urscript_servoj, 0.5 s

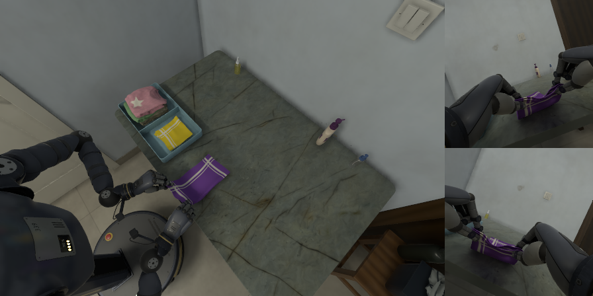R joints -5 40 -38 134 -35 -37 75, 445 -90 80, 63 39 -67, 71 6 70, 0, tips 15 38 125, 17 51 126, 6 45 62, -10 42 56, -22 42 51. L joints 34 37 -89 131 -48 -77 104, 429 15 79, 66 -39 -64, -72 -7 -69, 0, tips 15 -41 126, 17 -54 126, 6 -45 63, -10 -43 56, -22 -41 51. Torso joints 602. Base. Camera 473 -303 876, 26 36 -90, 79 -62 -2
servoj([-0.0882, 0.6998, -0.6667, 2.3409, -0.6163, -0.6490, 1.3115]) # right
rq_move(255) # right
set_thumb([0.015, 0.038, 0.125]) # right
set_index([0.017, 0.051, 0.126]) # right
set_middle([0.006, 0.045, 0.062]) # right
set_ring([-0.010, 0.042, 0.056]) # right
set_little([-0.022, 0.042, 0.051]) # right
servoj([0.6007, 0.6433, -1.5563, 2.2813, -0.8461, -1.3376, 1.8142]) # left
rq_move(255) # left
set_thumb([0.015, -0.041, 0.126]) # left
set_index([0.017, -0.054, 0.126]) # left
set_middle([0.006, -0.045, 0.063]) # left
set_ring([-0.010, -0.043, 0.056]) # left
set_little([-0.022, -0.041, 0.051]) # left
set_torso([0.602])
set_base([0.000, 0.000, 0.0000])

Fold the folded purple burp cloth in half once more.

servoj([0.2026, 0.7425, -0.7466, 2.3816, -0.1587, -0.9337, 1.1576]) # right
rq_move(254) # right
set_thumb([0.017, 0.060, 0.117]) # right
set_index([0.020, 0.033, 0.118]) # right
set_middle([0.006, 0.045, 0.063]) # right
set_ring([-0.010, 0.043, 0.056]) # right
set_little([-0.021, 0.042, 0.051]) # right
servoj([0.7129, 0.6542, -1.4420, 2.3425, -0.4609, -1.3498, 1.7541]) # left
set_thumb([0.017, -0.063, 0.118]) # left
set_index([0.020, -0.031, 0.117]) # left
set_little([-0.021, -0.041, 0.051]) # left
